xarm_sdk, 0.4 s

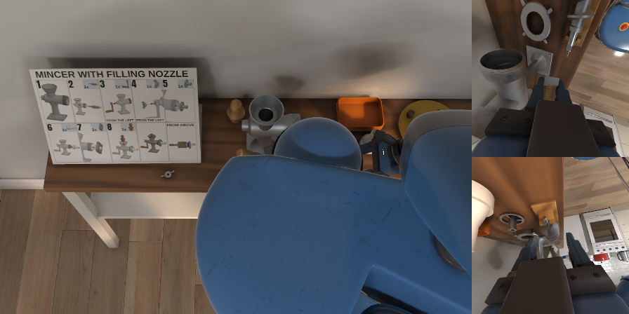R 387 152 82, -30 64 -71, -90 -43 -1, 62. L 309 327 129, 11 37 -92, -87 -41 -27, 26. Base. Camera -259 183 1424, 36 18 -92, 46 -89 1
right.set_servo_cartesian([387.3, 151.8, 81.7, -179.4, 44.9, -64.4])
right.set_gripper_position(561)
left.set_servo_cartesian([309.1, 326.6, 128.8, -163.8, 16.2, -60.0])
left.set_gripper_position(233)
base.move(0.0, 0.0, 0.0)

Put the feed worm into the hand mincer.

right.set_servo_cartesian([387.4, 157.1, 83.7, -180.0, 45.1, -62.6])
left.set_servo_cartesian([306.5, 327.5, 132.6, -164.3, 16.7, -62.7])
left.set_gripper_position(0)
base.move(-0.1, -0.2, 0.0)
